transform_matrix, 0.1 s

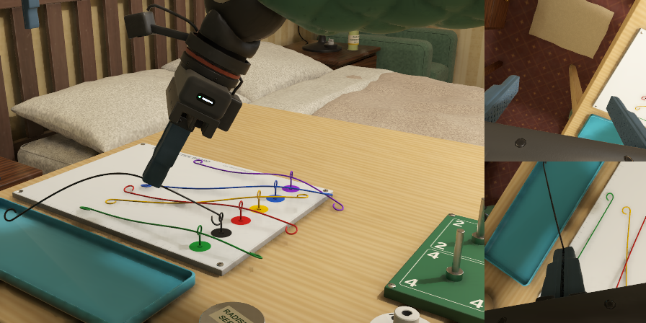R 615 124 89, -27 40 -88, 84 55 0, 1. L 782 494 214, 0 0 -100, 0 -100 0, 110. Camera 108 -215 329, 85 39 -35, 42 -91 0
right matrix: -0.477 0.837 -0.268 0.615 0.734 0.547 0.403 0.124 0.484 -0.004 -0.875 0.089; gripper: 0.001
left matrix: 1.000 -0.001 -0.002 0.782 -0.001 -1.000 -0.001 0.494 -0.002 0.001 -1.000 0.214; gripper: 0.110

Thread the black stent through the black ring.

right matrix: -0.194 0.976 -0.104 0.638 0.856 0.220 0.467 0.135 0.478 0.001 -0.878 0.088; gripper: 0.004
left matrix: 1.000 -0.002 -0.002 0.781 -0.002 -1.000 -0.002 0.494 -0.002 0.002 -1.000 0.214
